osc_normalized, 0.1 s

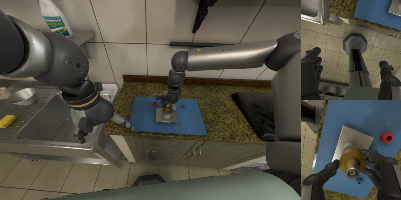R 505 -158 115, 1 3 -100, 96 27 1, 51, tips 0 -32 145, 23 28 146, 0 36 147, -23 29 146. L 292 115 302, 0 0 -100, 0 -100 0, 126, tips 0 76 145, 23 -74 147, 0 -74 147, -23 -74 147. Base. Camera 134 -8 609, 67 -7 -74, -10 -99 0

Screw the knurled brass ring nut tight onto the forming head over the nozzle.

[0.005, -0.005, 0.000, 0.001, 0.000, -0.006, 0.42, 0.000, 0.000, 0.000, 0.000, 0.000, 0.000, 0.000, 0.000, 0.000, 0.000, 0.000, 0.000, 0.000, 0.000, 0.000, 0.000, 0.000, 0.000, -1.00, 0.000, 0.000, 0.000, 0.000, 0.000, 0.000, 0.000, 0.000, 0.000, 0.000, 0.000, 0.000, 0.000, 0.000, 0.000]
